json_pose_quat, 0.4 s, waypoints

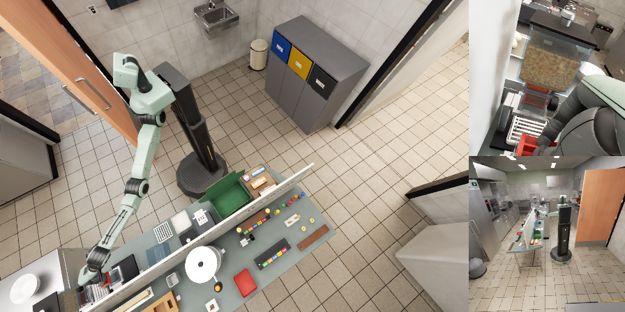R 814 455 240, 16 23 -96, 91 -42 5, 0, tips 20 47 148, 23 63 150, 8 54 76, -13 52 67. Base. Camera 167 831 1353, -26 -33 -91, -73 68 -4
{"arm": {"position": [0.814, 0.455, 0.240], "rotation": [0.053, -0.832, -0.538, -0.129], "gripper": 0.000, "thumb": [0.020, 0.047, 0.148], "index": [0.023, 0.063, 0.150], "middle": [0.008, 0.054, 0.076], "ring": [-0.013, 0.052, 0.067]}, "base": [0.000, 0.000, 0.000]}

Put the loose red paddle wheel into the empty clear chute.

{"arm": {"position": [0.813, 0.455, 0.212], "rotation": [0.052, -0.835, -0.532, -0.130], "thumb": [0.022, 0.060, 0.143], "index": [0.025, 0.047, 0.143], "middle": [0.008, 0.055, 0.076]}, "base": [0.000, 0.000, -0.001]}
